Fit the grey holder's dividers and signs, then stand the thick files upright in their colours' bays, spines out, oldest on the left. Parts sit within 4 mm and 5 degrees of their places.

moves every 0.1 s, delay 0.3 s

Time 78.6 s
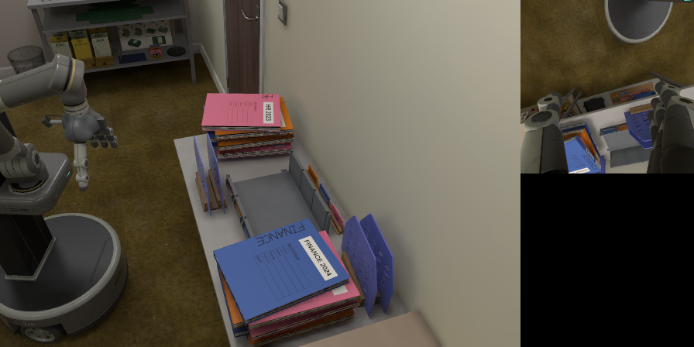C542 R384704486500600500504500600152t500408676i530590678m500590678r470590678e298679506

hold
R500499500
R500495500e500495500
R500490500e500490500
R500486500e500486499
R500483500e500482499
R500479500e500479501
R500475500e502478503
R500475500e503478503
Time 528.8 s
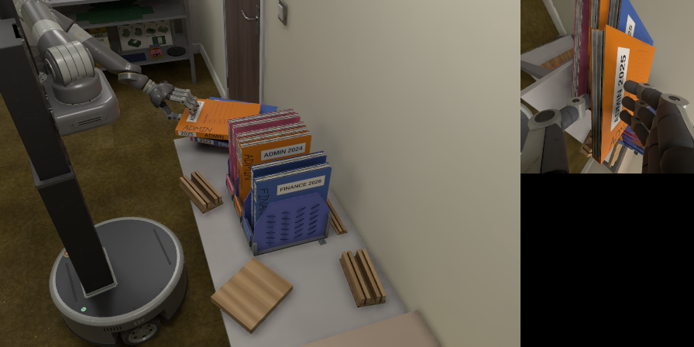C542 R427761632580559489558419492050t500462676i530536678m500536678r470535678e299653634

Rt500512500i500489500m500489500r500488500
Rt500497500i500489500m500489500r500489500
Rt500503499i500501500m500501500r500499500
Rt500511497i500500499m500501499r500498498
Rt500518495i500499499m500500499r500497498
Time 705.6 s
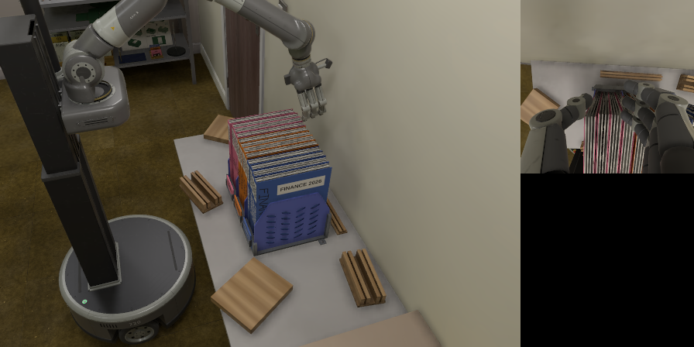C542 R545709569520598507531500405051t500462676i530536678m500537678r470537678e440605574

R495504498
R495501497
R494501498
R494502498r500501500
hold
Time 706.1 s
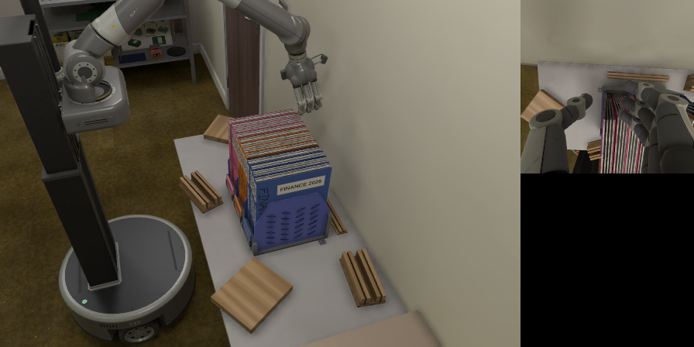C542 R542710577520598507531500405051t500462676i530536678m500537678r470536678e438604579

hold
R497500498
R499497499r500501501
R502491499
R503487500
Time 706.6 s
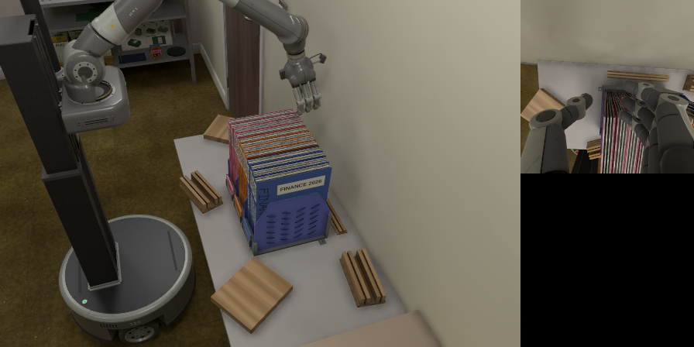C542 R541710577520598506532500405051t500462676i530536678m500537678r470536678e437603579

R503489501r500499500
R502496501
R501499500
hold
hold
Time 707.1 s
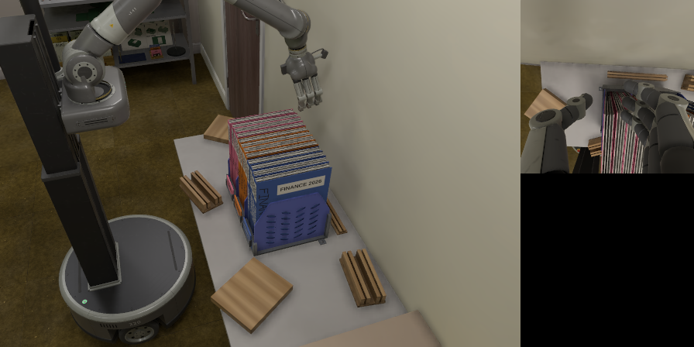C542 R542705577520598507531500405051t500462676i530536678m500537678r470537679e436602579

hold
R492499490
R482497480
R472494470501500500500
R467493465502499501500
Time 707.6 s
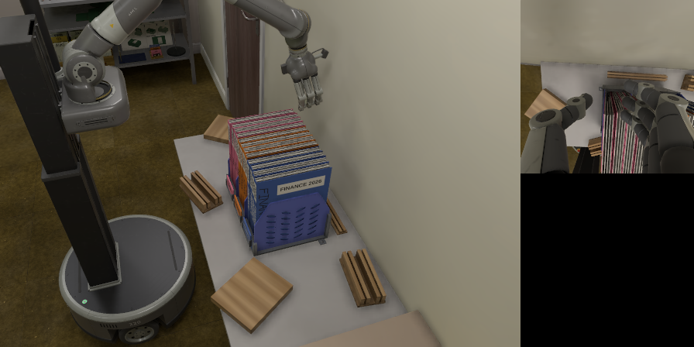C542 R542705577520598507531500405051t500462676i530536678m500537678r470537678e437602579

R465493464
R465493463
R465493464501500501500
R464493465
R464493464
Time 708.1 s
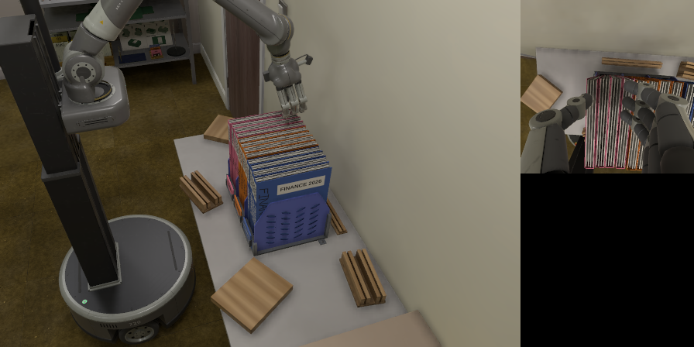C542 R526702559519598509532502405051t500462676i530536678m500537678r470537678e427590571

R464492465
R463492467
R463492466
R463492466499500500500
R462492467
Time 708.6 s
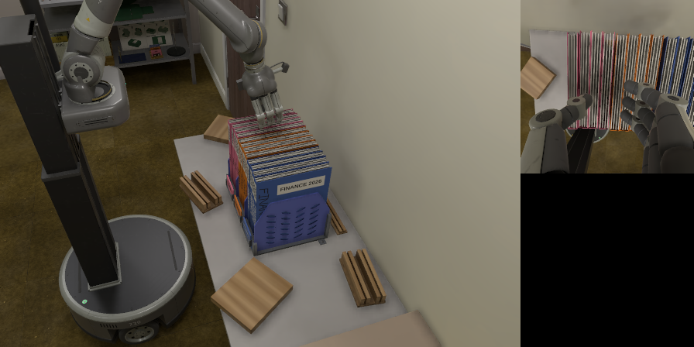C542 R505698539519598510532503405051t500462676i530536678m500537678r470537678e414580561

R462492469499501501500
R464492470498501501500
R471493476
R479495483
R489498491
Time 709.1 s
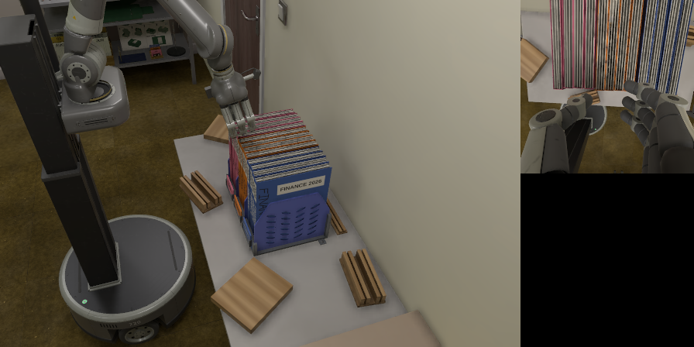C542 R484693520520598508531501405051t500462676i530536678m500537678r470537678e399573554

R497499497
R500500500499500500500
hold
hold
hold
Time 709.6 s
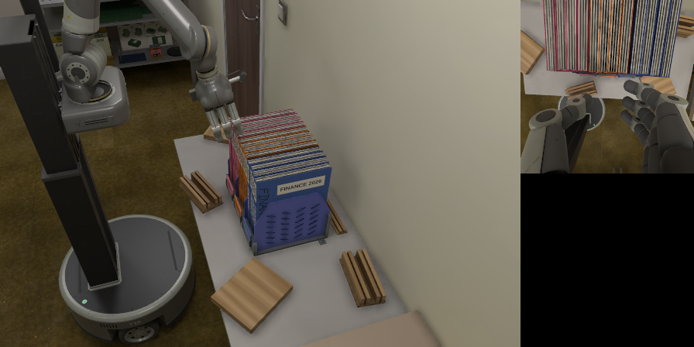C542 R477691514520598507531501405051t500462676i530536678m500537678r470537678e392571552

R511501507
R523502516500500501500
R534503524
R540504529
R541505530499501500500
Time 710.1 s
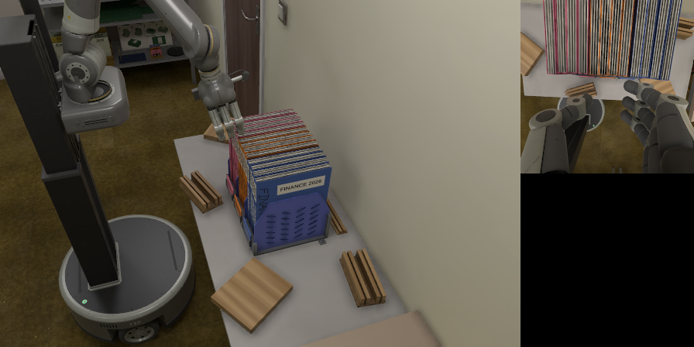C542 R480692516520598507531500405051t500462676i530536678m500537678r470537678e393571553

R541505530
R542505530
R542506529
R542506529e530518516
R542506530
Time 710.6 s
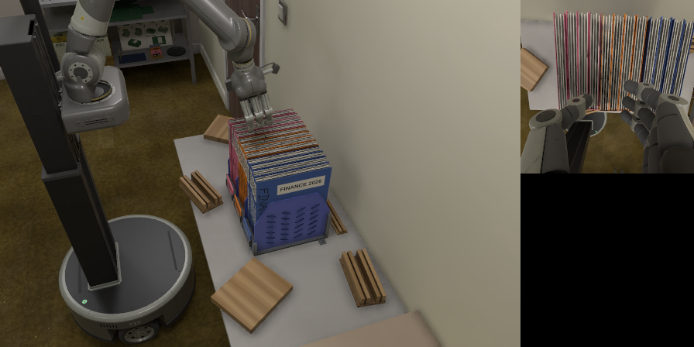C542 R502694532518598505530500405051t500462676i530536678m500537678r470537678e407577559

R542506530
R541507529
R541508529
R541509529501499498500
R540512528
